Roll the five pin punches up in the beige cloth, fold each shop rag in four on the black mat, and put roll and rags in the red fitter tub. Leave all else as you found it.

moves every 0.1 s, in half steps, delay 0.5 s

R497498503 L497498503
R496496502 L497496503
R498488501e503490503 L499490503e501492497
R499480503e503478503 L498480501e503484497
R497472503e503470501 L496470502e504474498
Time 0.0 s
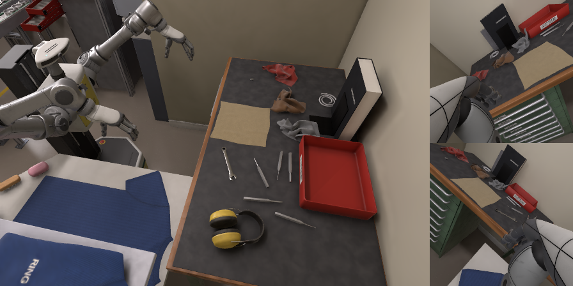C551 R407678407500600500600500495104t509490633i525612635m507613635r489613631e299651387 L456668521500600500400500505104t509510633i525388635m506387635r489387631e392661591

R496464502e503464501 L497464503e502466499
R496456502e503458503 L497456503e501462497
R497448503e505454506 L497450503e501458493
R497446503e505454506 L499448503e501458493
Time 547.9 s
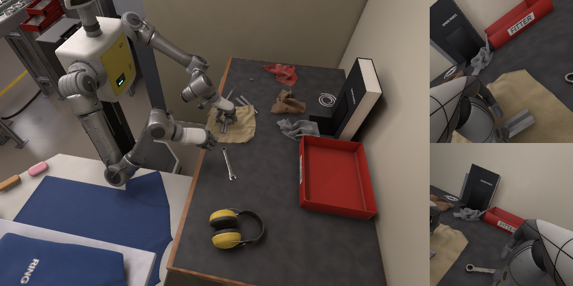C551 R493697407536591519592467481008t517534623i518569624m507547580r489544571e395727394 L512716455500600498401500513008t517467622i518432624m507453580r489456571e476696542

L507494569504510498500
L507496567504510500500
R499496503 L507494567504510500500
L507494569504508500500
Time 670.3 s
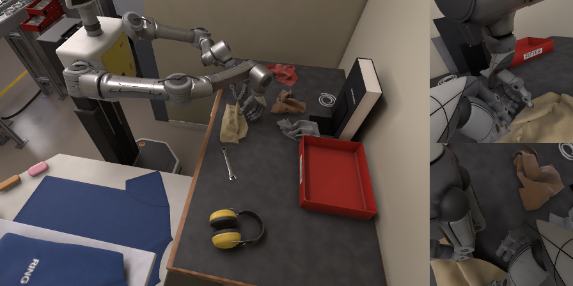C551 R536713465441579484574561528041t514522634i525579635m506580635r489580631e464649432 L528700483492592462406506534000t518454633i525443635m507442635r489446631e479683591

Lt500495498
Lt500495498
Lt500495498
Lt500494498
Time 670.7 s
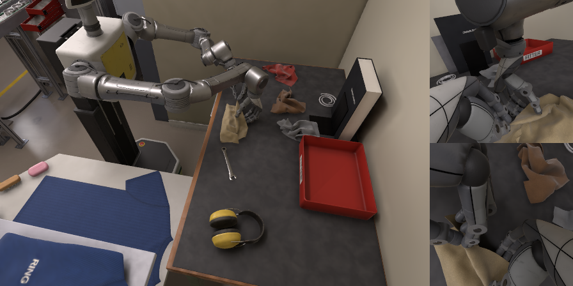C551 R531714463441579484574561528041t514522634i525579635m506580635r489580631e463648425 L528700483491591460406506534000t518454633i525443635m507442635r489446631e478683592

L495498498t500494498
Lt500494498
L497498497t500495498
Lt500495498
Lt500495498
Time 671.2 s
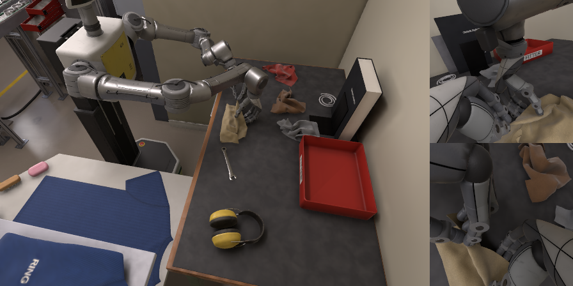C551 R531714463440579484574561528041t514522634i525579635m506580635r489580631e463648426 L528700483491591460406506534000t518454633i525443635m507442635r489446631e478683592

Lt500494498
R496496502t500498500i500502500m500502500r500502500 Lt500494498
R494494507 Lt500494498
R492494510t499497500i500504500m500504500r500503500 Lt500495498
R489496509t500497500r500503500 Lt500495498
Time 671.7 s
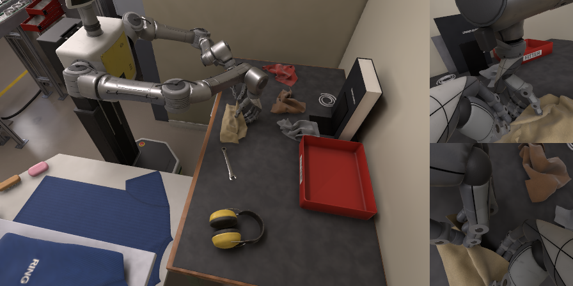C551 R531714463440579484574561528041t514522634i525579635m506580635r489580631e463648426 L528700482491591460406506534000t518454633i525443635m507442635r489446631e478683592

R486496508i500503500m500503500 Lt500495498
R486494508t499497500i500503500m500503500r500503500 Lt500494498
R485496505m500502500 Lt500494498
R482498499 Lt500494498
R480498494 Lt500495498
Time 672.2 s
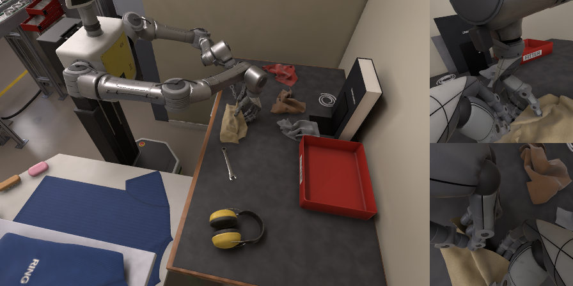C551 R531713465441579484574561528048t513519634i525583636m506583635r489583631e463648426 L528700482491591460406506534000t518454633i525443635m507442635r489446631e478683592

R481498491 Lt500495498
R484498494 Lt500495498
R489498496 Lt500494498
Lt500494498
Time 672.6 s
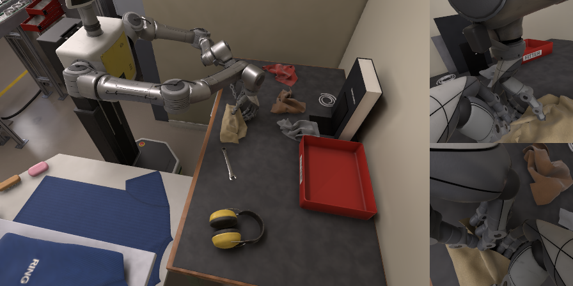C551 R528713466441579484574561528053t513516634i525586635m507586635r489586631e462647423 L528700482491591460406506534000t518454633i525443635m507442635r489446631e478683592

Lt500494498
Lt500495498
R497494499 Lt500495498
R497488497 Lt500495498
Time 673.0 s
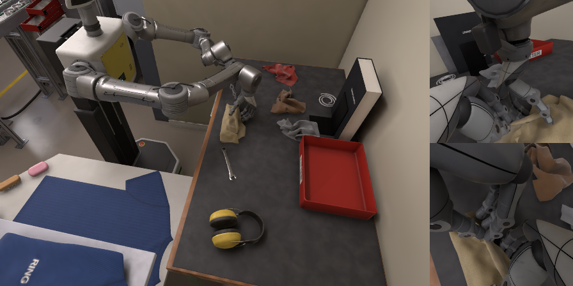C551 R525713465441579484574561528053t513516634i525586635m507586635r489586631e461647419 L528700482491591460406506534000t518454633i525443635m507442635r489446631e478683592

R496484495 Lt500494498
R498480495 Lt500494499
R499478494 Lt500495499
R501478493 Lt500495498
R503478492 Lt500495498m500502499r500501500
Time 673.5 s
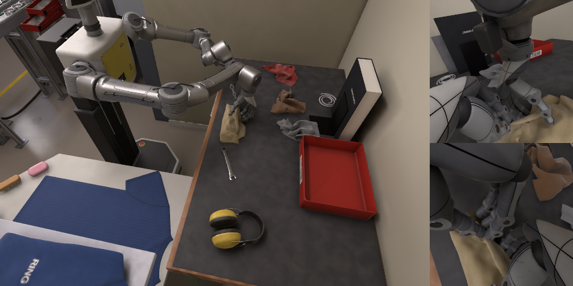C551 R525712465440579484574561528053t513516634i525586635m507586635r489586631e461647419 L528700482491591460406506534000t518454633i525443635m507442635r489446631e478683592

R504478494 Lt500495498
R503484497 Lt500495499
Lt500495499
R497496499 Lt500495499
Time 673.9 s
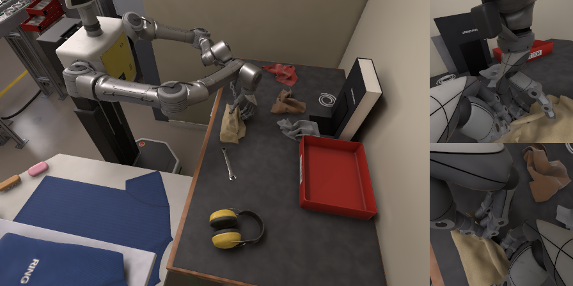C551 R526708464441579484574561528053t513516634i525586635m507586635r489586631e461645418 L528700482491591460406506534000t518453633i525443635m507442635r489446631e478683592

Lt500495498
Lt500495498i498505498
Lt500495498
Lt500495498
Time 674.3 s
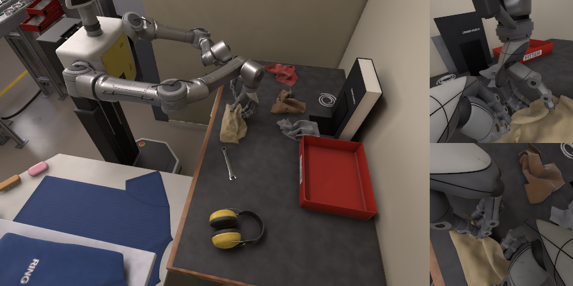C551 R527705463440579484574561528053t513516634i525586635m507586635r489586631e461643419 L528700482491591460406506534000t518453633i525443635m507442635r489447631e478683592

Lt500495498
Lt500495498
Lt500495498
Lt500495498
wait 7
R497500499t500502500i500499500m500499500r500499500
R500502500t501504500i500495500m500496500r500495500
R500502500t501505500m500495500
R500502500t501505500i500495500m500495500r500495500
R502502499t501504500i500495500m500495500r500495500
R503502501t501504500i500495500m500495500r500495500
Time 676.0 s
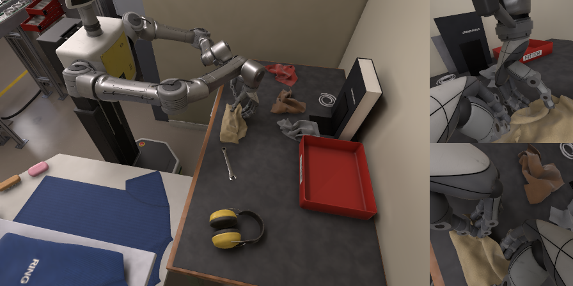C551 R527705463440579484574561528053t513517634i525586635m507586635r489586631e462643419 L528700482491591460406506534000t518453633i524443635m507443634r489447631e478683592

R501502502501500497500i500495500m500495500r500495500
R501502502502500495500t501503500i500495500m500495500r500495500
R500502500503500492500t501503500i500495500m500495500r500495500
R499502498503502492500t501505500i500495500m500495500r500495500
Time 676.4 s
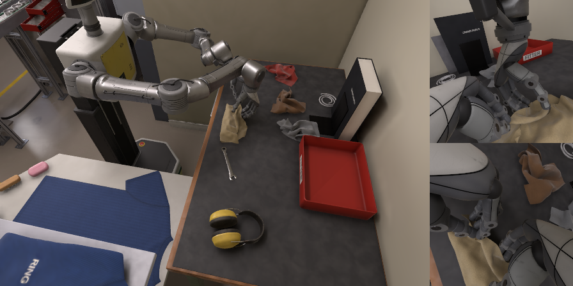C551 R528706463440579484574562528041t514522634i525580636m506580635r489580631e462644421 L528700482491591460406506534000t518453633i524443635m507443634r489447631e478683592

R499502498503502492500i500494500m500495500r500495500e498502492
R498502501503500492500t501505500i500494500m500495500r500495500
R498502501504500489500i500495500m500495500r500495500
R499502498504500489500t501504500i500495500m500495500r500495500
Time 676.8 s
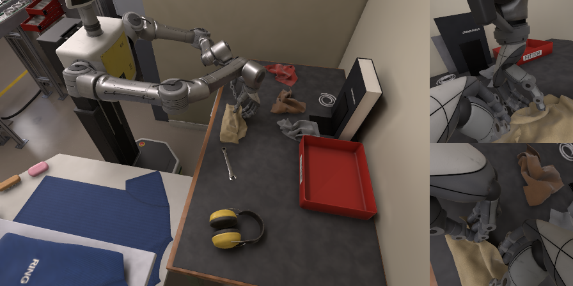C551 R529707464443581485576559529031t514526634i525573636m506573635r489573631e462645420 L528700482491591460406506534000t518453633i524443635m507443634r489447631e478683592

R500502500503500492500t501504500i500494500m500495500r500494500
R501502502503500492500i500494500m500495500r500494500
R503502501t501504500i500494500m500495500r500494500
R503502501t501504500i500494500m500495500r500494500
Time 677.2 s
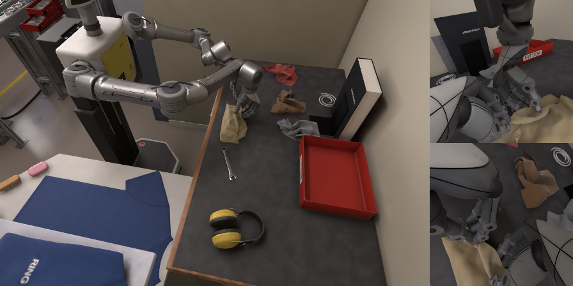C551 R530708464448585487579553529020t515531634i525566636m506567635r489567632e460644416 L528700482491591460406506534000t518453633i524443635m507443634r489447631e478683592

Rt501504500i500494499m500495500r500494500
Rt501504500i500493499m500495500r500494500
Rt501504501m500495500r500495500
Rt501504501m500495500
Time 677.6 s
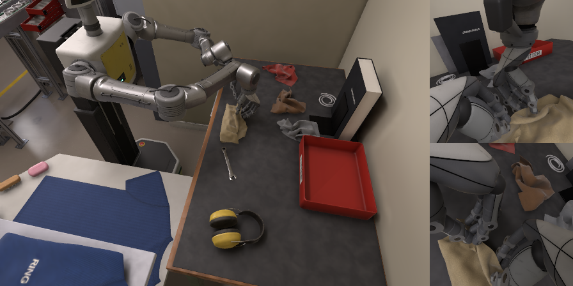C551 R531709465453587488582548530008t516536634i525559636m506560635r489559632e460645413 L528700482491591460406506534000t518453633i524443635m507443634r489447631e478683592

Rt501505500m500496500
Rt501507499
Rt501508499 Lt500494499
Rt501507499 Lt500495499
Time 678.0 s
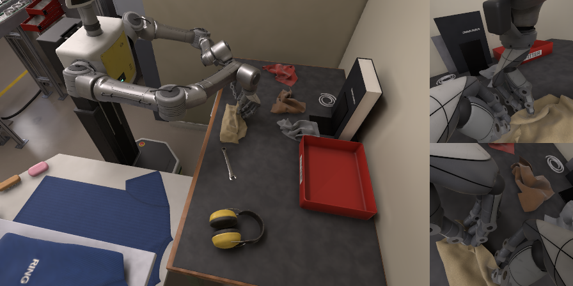C551 R531709465453587488582548530000t517539634i525553635m506555636r489553632e460646414 L528700482491591460406506534000t518453633i524443635m507443634r489447631e478683592

Rt501510497i498495498m500496498
Rt502516494i497491496m499494497 Lt500494498
Rt502521492i496488495m499492496 Lt500494498
Rt502521492 Lt500494498
Rt502520492 Lt500494498
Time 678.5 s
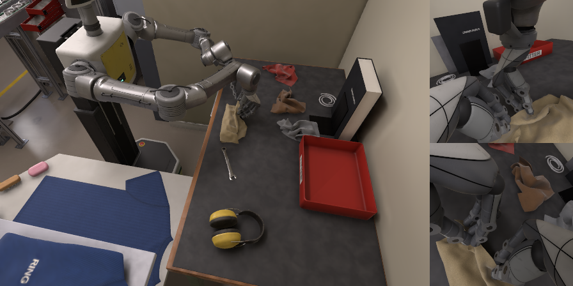C551 R531709465453587488582548530000t517542635i525554636m507553636r489552632e460646414 L528700482491591460406506534000t518453634i524443635m507443634r489447631e478683592

Rt502520492 Lt500494498
Rt502520492 Lt500494498
Rt502520492 Lt500494498
Rt502520493 Lt500494498
Rt502520493 Lt500494498
Rt502520493 Lt500494498
Rt502520492 Lt500494498
Rt502519492 Lt500494498
Rt502519492 Lt500494498
Rt502519493 Lt500494498
Rt502520493 Lt500494498
Rt502520493 Lt500494498
Rt502520493 Lt500494498
Rt502519493 Lt500494498
Rt502519493 Lt500494498
Rt502519493 Lt500494498
Rt502519493 Lt500494498
Rt502519493 Lt500494498
Rt502519493 Lt500494498
Rt502519493 Lt500494498
Rt502519493 Lt500494498
Rt502519493 Lt500494498
Rt502519493 Lt500494498
Rt502519493 Lt500494498
Rt502519493 Lt500494498
Rt502519493 Lt500494498
Rt502519493 Lt500494498
Rt502519493 Lt500494498
Rt502519493 Lt500494498
Rt502519493 Lt500494498
Rt502519493 Lt500494498
Rt502519493 Lt500494498
R497496499t502519493 Lt500494498
R497494497501502497500t502519493 Lt500494498
R494490496503502497500t502519493 Lt500494498
R492486497505504496500t502519493 L497498497t500495498
R492482497505504496500t502519493 Lt500495498
R491482495505504496500t502519493 Lt500494498
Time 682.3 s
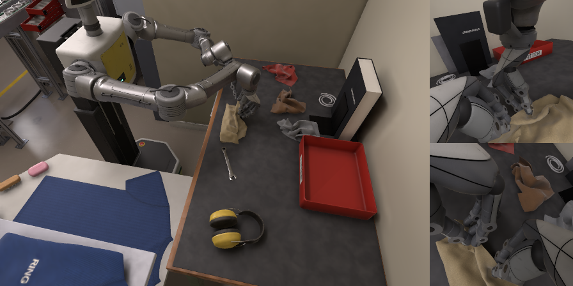C551 R531709465453587488582548530000t517544635i525555636m506552636r489552632e460645414 L528700482491591460406506534000t518453634i524443635m507443634r489447631e478683592

R491484495505502496500t502519493 Lt500494498
R491484495506504495500t502519493 L495500498t500494498
R489486496508504494500t502519493e490496478 Lt500494498
R487488495508506494500t502519493 Lt500494498
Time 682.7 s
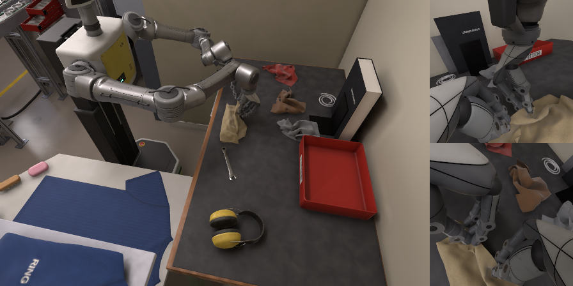C551 R531707465455589491584545530000t517544635i525555636m506552636r489552632e458644410 L528700482491591460406506534000t518453634i524443635m507443634r489447631e478683591

R487488495507506492500t502519493 Lt500494498
R487488495507506492500t502519493 L497498499t500494498
R488488497508506494500t502519493 Lt500494498
R488488497508506494500t502519493 L497498499t500494498
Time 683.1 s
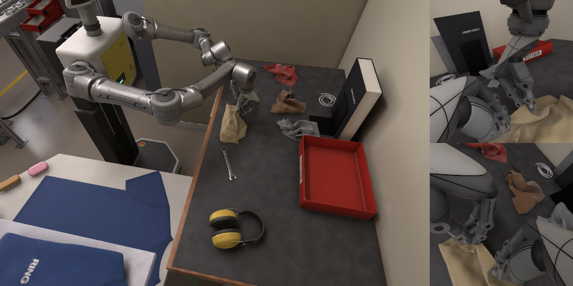C551 R530704464458591496587541529000t517544635i525555636m506552636r489552632e456643404 L527701482491591460406506534000t518453634i524443635m507443634r489447631e478684591

R486488498508504494500t502519493 L497498499t500494498
R488490497506504495500t502519493 Lt500495498
R489494496505504496500t502519493 L497498499t500495498
Rt502519493 Lt500495498
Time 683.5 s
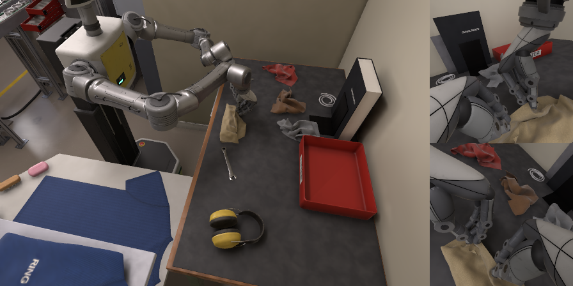C551 R528702463464593503590534527000t517544635i525555636m506552636r489552632e453643398 L527701482491591460406506534000t518453634i524443635m507443634r489447631e478684591

Rt502519493 Lt500493497i499506498
Rt502519493 Lt501491496i499508497m500502499
Rt502519493 Lt501489496i499509497m500503499
Rt502519493 Lt501487495i498510497
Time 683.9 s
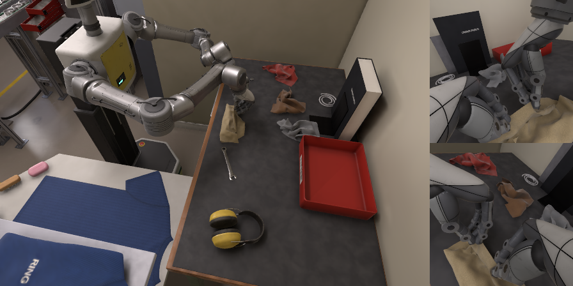C551 R526700463468594509592529526000t517544635i525555636m506552636r489552632e450643393 L527701481491591460406506534000t518453634i525443635m507443634r489447631e478684591

Rt502519493 Lt500492497i498507498m500502499
Rt502519493 Lt500495498i498505498m500501499
Rt502519493 Lt500495498r500501500
Rt502519493 Lt500495498i499504498m500501500r500500501
Rt502519493 Lt499503500i500497500m500494501r500492501
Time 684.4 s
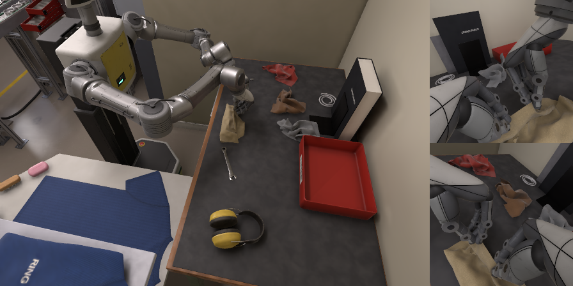C551 R525700463468594510592529526000t517544635i525555636m506552636r489552632e450643393 L527701481491591460406506534000t518452633i526444635m507443635r489447631e478684591

Rt502519493 L498496501500498500500t497518502i501483502m500487501r500478502
Rt502519493 L498492501502496499500t495527501i501480501m500477500r500475501
Rt502519493 L497490499503496501500i499480500r500479499
Rt502519493 L497492499503496501500i499488499m500488500
Rt502519493 L500492500503496501500i499494499r500495498
Rt502519493 L500492500503498501500
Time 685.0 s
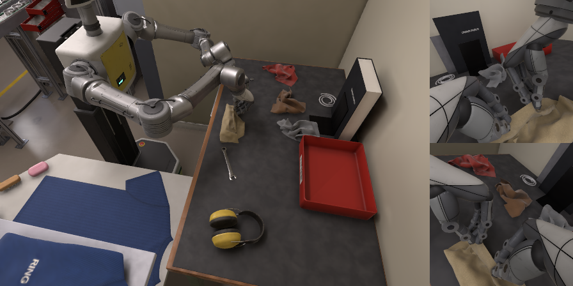C551 R525700463468594510592529526000t517544635i525555636m506552636r489552632e450643393 L527701481491591460406506534000t518454633i525442635m507440635r489444632e478684591

Rt502519493 L499492498503498501500r500499500
Rt502519493 L497494499503498501500
Rt502519493 L498496501503498501500
Rt502519493 L498496501
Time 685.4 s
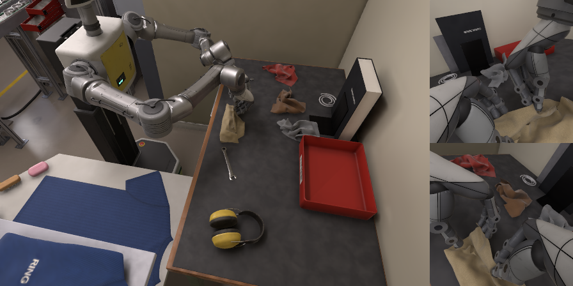C551 R525700463468594510592528526000t517544635i525555636m506552636r489552632e450643393 L527699482492592461405505531044t514480634i525420636m507419635r489419632e479682590

Rt502519493
Rt502519493
Rt502519493
Rt502519493
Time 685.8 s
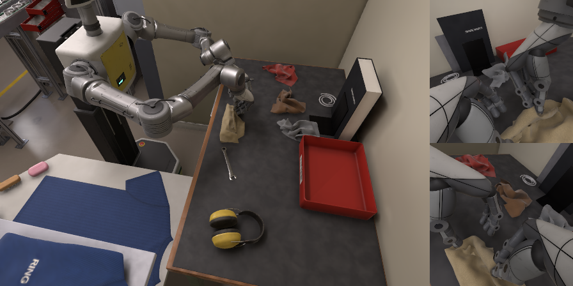C551 R525700463468594510592528526000t517544635i525555636m506552636r489552632e450643393 L528698482492593463404503529046t513481634i525418635m507419635r489418631e480681589

Rt502519493
Rt502519493
Rt502519493
Rt502519493
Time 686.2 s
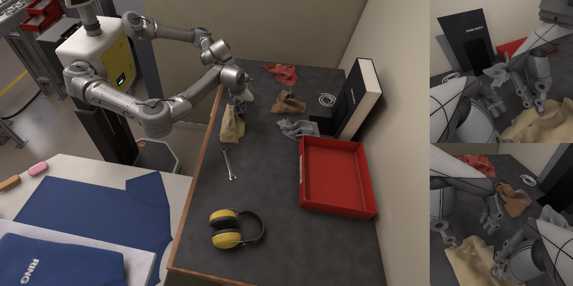C551 R525700463468594510592528526000t517544635i525555636m506552636r489552632e450643393 L528698482492593463404503529046t513481634i525418635m507419635r489418631e480681589

Rt502519493
Rt502519493
Rt502519493
Rt502519493
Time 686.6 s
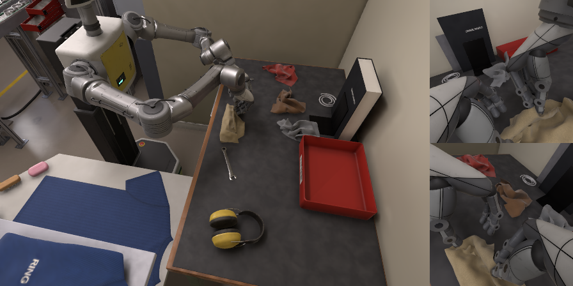C551 R525700463468594510592528526000t517544635i525555636m506552636r489552632e450643393 L528698482492593463404503529046t513481634i525418635m507419635r489418631e480681589

Rt502519493 L498498501
Rt502519493
Rt502519493
Rt502519493
Rt502519493
Rt502519493 L498502501
Rt502519493 L497506499
Rt502519493 L496510500503498501500
Rt502519493 L495514498
Rt502519493 L497516497503498501500
Rt502519493 L497518497503498501500
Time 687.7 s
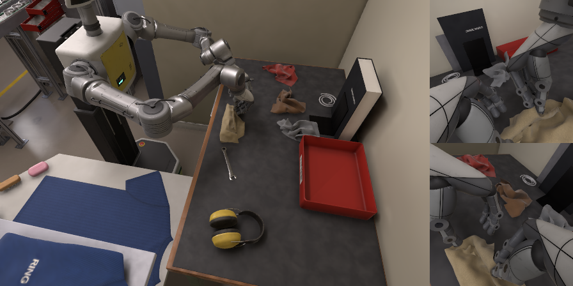C551 R525700463468594510592528526000t517544635i525555636m506552636r489552632e450643393 L528698482492593463404503529046t513481634i525418635m507419635r489418631e480681589

Rt502519493 L497518497503498501500
Rt502519493 L497518497503498501500
Rt502519493 L497514497503500501500
Rt502519493 L497510499503500501500
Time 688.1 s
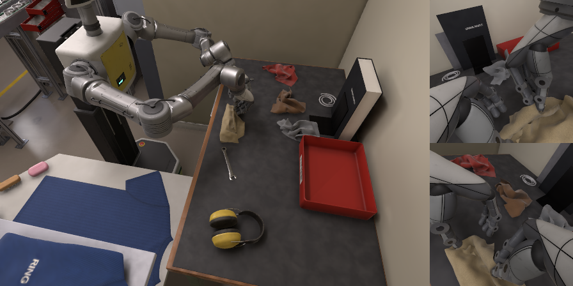C551 R525700463468594510592528526000t517544635i525555636m506552636r489552632e450643393 L527701482492593464404502528046t513481634i525418635m507419635r489418631e480682588

Rt502519493
Rt502519493 L498500501
Rt502519493
Rt502519493
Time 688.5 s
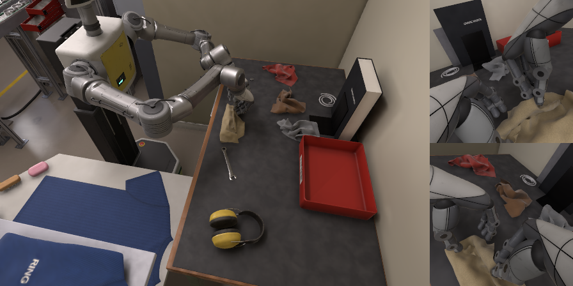C551 R525700463468594510592528526000t517544635i525555636m506552636r489552632e450643393 L527706481491594466404500527046t513481634i525418635m507419635r489418631e479684587

Rt502519493 L497498499t500499500r500501500
Rt502519493 Lt501495500i500504500m500504500r500504500
Rt502519493 Lt501494500i500505500m500505500r500505500
Rt502519493 Li500505500r500505500
Rt502519493 Lt501495500i500505500m500505500r500505500
Rt502519493 Lt501496500i500505500m500505500r500505500
Rt502519493 Lt501496500i500505500m500505500r500505500
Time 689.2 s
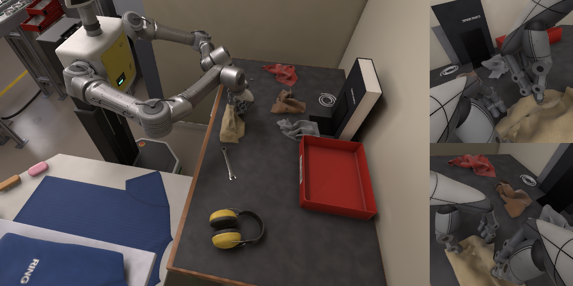C551 R525700463468594510592528526000t517544635i525555636m506552636r489552632e450643393 L527707481491594467404500527044t514479634i525419635m507419635r489419631e479684586

Rt502519493 Lt501496500i500505500m500505500r500505500
Rt502519493 Lt501496500i500505500m500505500r500505500
Rt502519493 Lt501496500i500505500m500505500r500505500
Rt502519493 Lt501496500i500505500m500505500r500505500
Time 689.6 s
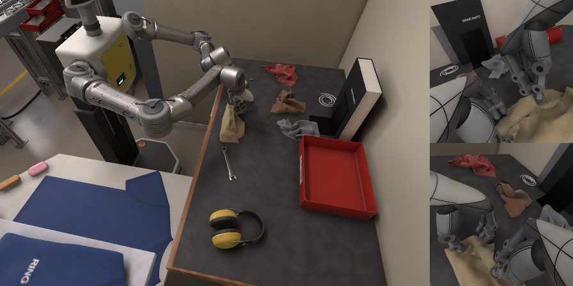C551 R525700463468594510592528526000t517544635i525555636m506552636r489552632e450643393 L527707481491594467404500527032t515474634i525425635m507425635r489425631e479684586

Rt502519493 Lt501496500i500505500m500505500r500505500
Rt502519493 Lt501496500i500505500m500505500r500505500
Rt502519493 Lt501496500i500505500m500505500r500506500
Rt502519493 Lt501496500i500505500m500505500r500506500
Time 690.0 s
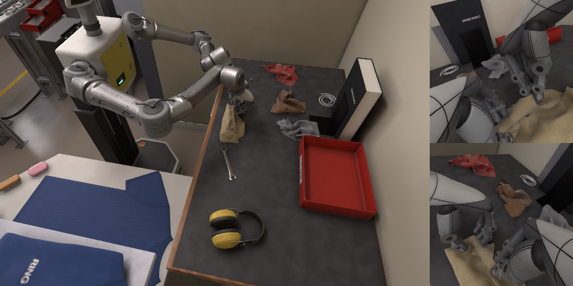C551 R525700463468594510592528526000t517544635i525555636m506552636r489552632e450643393 L527707481491594467404500527021t515469634i525431635m507431635r489431631e479684586

Rt502519493 Lt501496500i500506500m500505500r500506500
Rt502519493 Lt501496500i500506500m500505500r500506500
Rt502519493 Lt501496500i500506500m500506500r500506500
Rt502519493 Lt501496500i500506499m500506500r500505500
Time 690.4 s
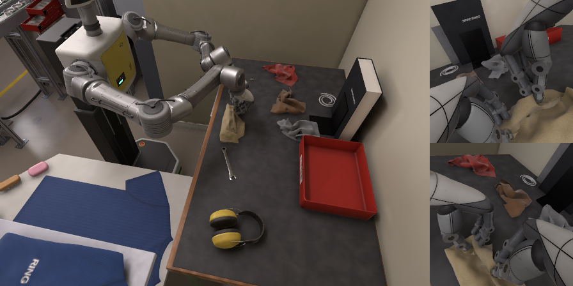C551 R525700463468594510592528526000t517544635i525555636m506552636r489552632e450643393 L527707481491594467404500527011t516464634i525437636m507437635r489437632e479684586

Rt502519493 L496498500t501496501m500505500
Rt502519493 L494498501t501495500
Rt502519493 L494498501t501494499
Rt502519493 L495498502t501493499i499503499
